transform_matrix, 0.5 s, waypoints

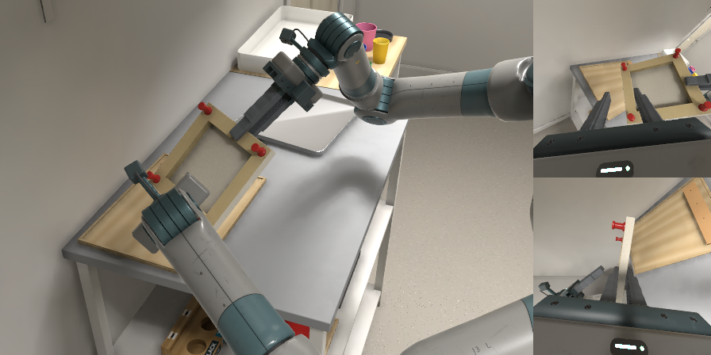R 657 -188 1079, 68 35 -64, -45 -50 -74, 16. L 768 -36 1020, 24 -80 -54, -62 -56 55, 54. Base. Camera 514 848 1726, 7 -81 -58, -100 -9 0
right matrix: 0.583 -0.448 0.678 0.657 -0.793 -0.496 0.355 -0.188 0.177 -0.744 -0.644 1.079; gripper: 0.016
left matrix: 0.743 -0.623 0.244 0.768 -0.205 -0.560 -0.802 -0.036 0.637 0.546 -0.544 1.020; gripper: 0.054
base: 0.000 0.000 0.000

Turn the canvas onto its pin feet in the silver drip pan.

right matrix: 0.663 -0.124 0.738 0.617 -0.396 -0.895 0.205 -0.302 0.635 -0.428 -0.643 1.079; gripper: 0.000
left matrix: 0.497 -0.744 0.447 0.693 -0.463 -0.663 -0.588 0.068 0.734 0.085 -0.674 1.055
